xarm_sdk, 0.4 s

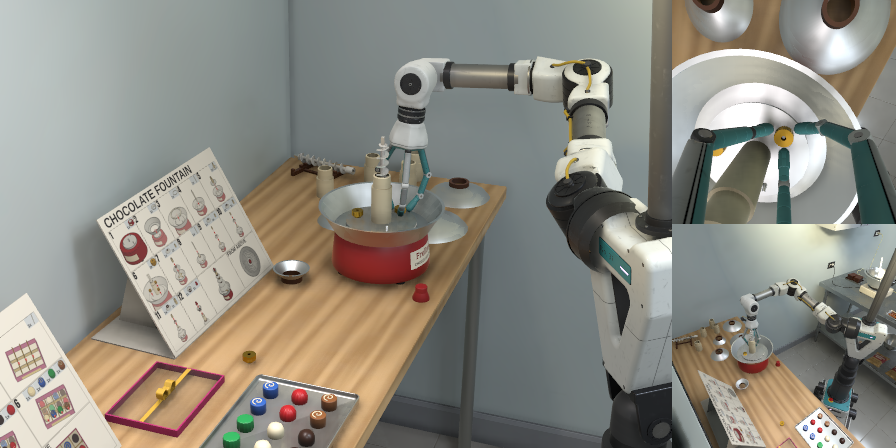R 257 -696 125, 9 3 -100, -73 68 -5, 31, tips 0 -22 199, 19 11 199, -19 11 199. Base. Camera 830 1404 1078, -18 -89 -42, -98 20 0
arm.set_servo_cartesian([257.0, -695.6, 124.7, -177.2, 4.8, -132.9])
arm.set_gripper_position(151)
arm.move_thumb(0.0, -22.1, 199.5)
arm.move_index(19.2, 10.7, 199.0)
arm.move_middle(-18.9, 10.8, 199.1)
base.move(0.0, 0.0, 0.0)

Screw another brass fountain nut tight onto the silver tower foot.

arm.set_servo_cartesian([258.2, -696.9, 124.6, -176.8, 4.7, -97.4])
arm.set_gripper_position(148)
arm.move_thumb(0.0, -20.5, 199.4)
arm.move_index(18.1, 10.0, 199.1)
arm.move_middle(-17.1, 9.8, 199.4)
base.move(-0.1, -0.1, 0.0)
